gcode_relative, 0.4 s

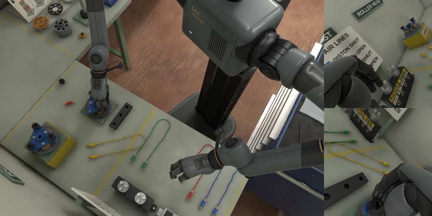R 488 -201 947, 0 1 -100, 74 67 0, 19, tips 17 29 123, 25 65 124, 6 65 124, -13 42 57. L 448 261 1071, 37 -9 -93, -84 39 -37, 36, tips 17 -21 124, 26 -73 125, 6 -73 125, -13 -40 67. Camera 598 357 2023, -24 -32 -92, -78 62 -1

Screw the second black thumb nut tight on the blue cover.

T1 G91 G1 X0.2 Y-0.7 Z0.1 A0.0 B0.2 C-45.3 S4.7
T2 G91 G1 X-0.1 Y0.1 Z0.0 A0.0 B0.0 C0.0 S35.2
